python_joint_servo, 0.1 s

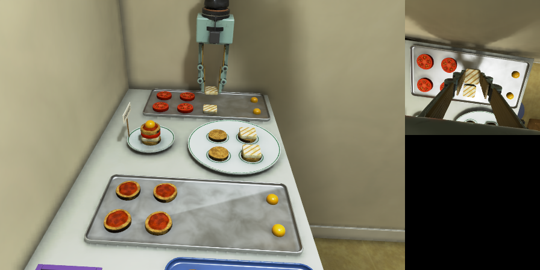R joints 49 50 85 0 45 41, 614 -675 70, 1 0 -100, -100 0 -1, 47. Torso joints 150. Camera 621 340 521, 2 -83 -55, -100 -4 3
arm.servo_j([0.858, 0.865, 1.481, 0.003, 0.790, 0.707])
arm.gripper.move(0.047)
torso.move(0.150)

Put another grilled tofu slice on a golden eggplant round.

arm.servo_j([0.820, 0.810, 1.605, 0.003, 0.727, 0.746])
